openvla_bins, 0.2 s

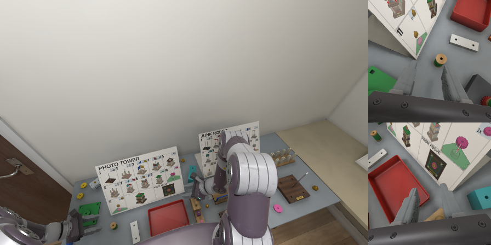R 9 368 833, -68 41 60, 23 -66 71, 40. L -420 488 759, 60 26 75, 53 58 -62, 48. Base. Head -17 43. Camera 1739, 0 -73 -69

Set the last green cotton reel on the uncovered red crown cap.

157 123 116 128 128 128 110 145 135 123 128 138 138 131 128 128 128 128 128
